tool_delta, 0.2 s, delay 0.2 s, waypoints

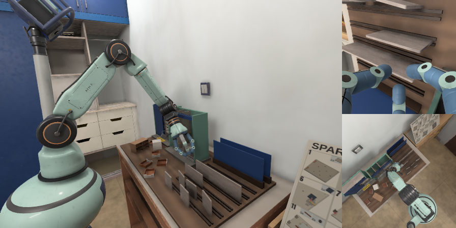R 57 348 705, 35 82 -44, 2 47 88, 22, tips 0 -19 147, 17 10 146, -17 10 147. Base. Camera 476, -2 21 98, 100 8 0

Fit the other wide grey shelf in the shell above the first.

R494462506472555556501t500500500i499500500m501499500 B500500500
